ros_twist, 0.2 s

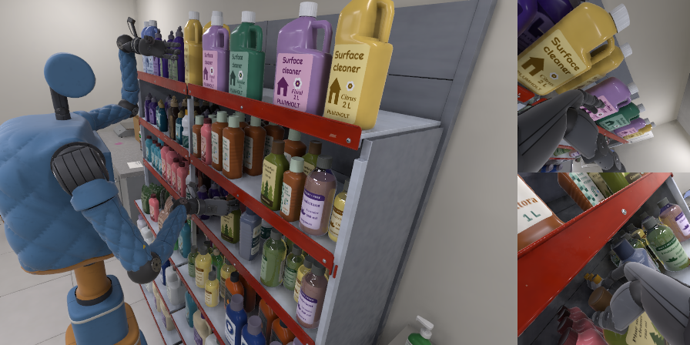R 553 -125 1242, 88 43 -19, 44 -90 -2, 34, tips 15 22 123, 26 71 124, 6 73 124, -13 41 61. L 380 136 1850, -9 -99 9, -97 11 23, 96, tips 17 13 122, 29 -106 123, 6 -107 125, -18 -107 121. Camera -11 -1023 1812, 57 73 -38, 80 -59 7

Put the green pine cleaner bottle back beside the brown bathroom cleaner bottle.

right_twist: {linear: {x: 0.002, y: 0.000, z: 0.056}, angular: {x: 0.00, y: 0.00, z: 0.00}}
right_gripper: {position: 0.019}
right_thumb: {thumb_x: 0.000, thumb_y: 0.000, thumb_z: 0.000}
right_index: {index_x: 0.000, index_y: 0.000, index_z: 0.000}
right_middle: {middle_x: 0.000, middle_y: 0.000, middle_z: 0.000}
right_ring: {ring_x: 0.000, ring_y: 0.000, ring_z: -0.006}
left_twist: {linear: {x: 0.001, y: -0.002, z: 0.000}, angular: {x: 0.00, y: 0.00, z: 0.00}}
left_gripper: {position: 0.096}
left_thumb: {thumb_x: 0.000, thumb_y: 0.000, thumb_z: 0.000}
left_index: {index_x: 0.000, index_y: 0.000, index_z: 0.000}
left_middle: {middle_x: 0.000, middle_y: 0.000, middle_z: 0.000}
left_ring: {ring_x: 0.000, ring_y: 0.000, ring_z: 0.000}
